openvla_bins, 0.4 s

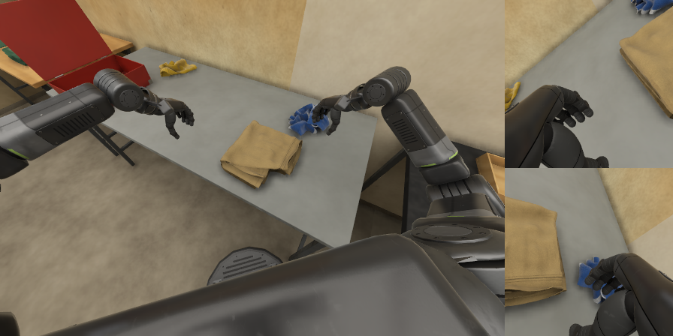R 252 -153 604, -1 56 83, -44 -74 50, 57, tips 15 11 124, 21 83 125, 4 83 125, -12 83 121, -28 85 109. L -242 -138 590, -1 56 83, -42 75 -51, 58, tips 15 -10 124, 21 -83 125, 4 -83 125, -13 -83 122, -27 -86 109. Base. Head -14 54. Camera 595, 1 -56 -83

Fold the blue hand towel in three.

128 129 127 128 128 128 150 128 128 128 128 128 128 128 128 128 128 128 128 128 128 128 128 128 127 128 128 128 152 128 128 128 128 128 128 128 128 128 128 128 128 128 128 128 144 148 118 128 128
